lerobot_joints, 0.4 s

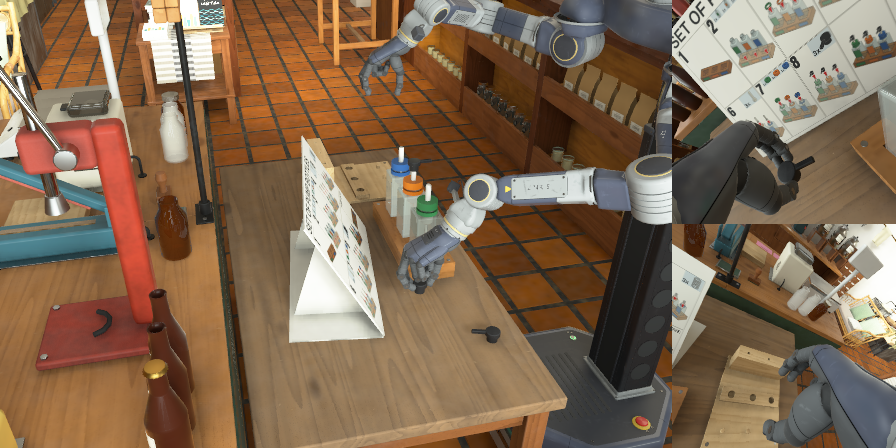R joints 61 94 -74 96 65 -84 54, 546 -321 295, 0 0 -100, 93 -36 0, 59, tips 15 10 125, 24 84 125, 6 84 125, -10 40 66, -21 39 59. L joints 41 79 -106 80 50 -46 55, 608 195 63, 0 1 -100, -100 6 0, 22, tips 15 -28 124, 23 -65 125, 6 -66 125, -9 -41 57, -21 -40 52. Torso joints 598. Base. Camera 995 1209 861, -17 -84 -52, -98 21 -2
{"right_j1.pos": 60.8, "right_j2.pos": 93.8, "right_j3.pos": -73.9, "right_j4.pos": 95.7, "right_j5.pos": 65.0, "right_j6.pos": -84.1, "right_j7.pos": 54.3, "right_grip.pos": 61, "right_thumb_x.pos": 14.9, "right_thumb_y.pos": 10.0, "right_thumb_z.pos": 124.8, "right_index_x.pos": 23.7, "right_index_y.pos": 83.9, "right_index_z.pos": 125.1, "right_middle_x.pos": 5.9, "right_middle_y.pos": 84.2, "right_middle_z.pos": 125.5, "right_ring_x.pos": -9.7, "right_ring_y.pos": 40.1, "right_ring_z.pos": 65.7, "right_little_x.pos": -21.5, "right_little_y.pos": 38.9, "right_little_z.pos": 59.3, "left_j1.pos": 41.3, "left_j2.pos": 78.9, "left_j3.pos": -105.9, "left_j4.pos": 79.8, "left_j5.pos": 50.0, "left_j6.pos": -46.3, "left_j7.pos": 54.6, "left_grip.pos": 23, "left_thumb_x.pos": 14.7, "left_thumb_y.pos": -28.3, "left_thumb_z.pos": 123.7, "left_index_x.pos": 23.4, "left_index_y.pos": -65.4, "left_index_z.pos": 125.0, "left_middle_x.pos": 6.1, "left_middle_y.pos": -65.5, "left_middle_z.pos": 124.9, "left_ring_x.pos": -9.4, "left_ring_y.pos": -40.7, "left_ring_z.pos": 57.3, "left_little_x.pos": -21.0, "left_little_y.pos": -39.9, "left_little_z.pos": 52.2, "t1.pos": 597.8, "forward.pos": 0.0, "left.pos": 0.0, "turn_left.pos": 0.0}

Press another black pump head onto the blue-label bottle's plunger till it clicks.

{"right_j1.pos": 60.9, "right_j2.pos": 93.9, "right_j3.pos": -73.9, "right_j4.pos": 95.7, "right_j5.pos": 65.1, "right_j6.pos": -84.2, "right_j7.pos": 54.3, "right_grip.pos": 62, "right_thumb_x.pos": 15.1, "right_thumb_y.pos": 10.0, "right_thumb_z.pos": 124.8, "right_index_x.pos": 23.7, "right_index_y.pos": 84.0, "right_index_z.pos": 125.1, "right_middle_x.pos": 6.1, "right_middle_y.pos": 85.2, "right_middle_z.pos": 125.5, "right_ring_x.pos": -9.8, "right_ring_y.pos": 40.0, "right_ring_z.pos": 65.7, "right_little_x.pos": -20.6, "right_little_y.pos": 38.9, "right_little_z.pos": 58.6, "left_j1.pos": 28.6, "left_j2.pos": 84.2, "left_j3.pos": -99.8, "left_j4.pos": 69.4, "left_j5.pos": 72.3, "left_j6.pos": -44.2, "left_j7.pos": 25.5, "left_grip.pos": 8, "left_thumb_x.pos": 15.3, "left_thumb_y.pos": -42.3, "left_thumb_z.pos": 119.8, "left_index_x.pos": 22.4, "left_index_y.pos": -58.0, "left_index_z.pos": 123.0, "left_middle_x.pos": 5.6, "left_middle_y.pos": -59.1, "left_middle_z.pos": 122.1, "left_ring_x.pos": -10.2, "left_ring_y.pos": -42.4, "left_ring_z.pos": 56.1, "left_little_x.pos": -21.2, "left_little_y.pos": -41.3, "left_little_z.pos": 51.0, "t1.pos": 597.8, "forward.pos": 0.2, "left.pos": 0.2, "turn_left.pos": 0.0}
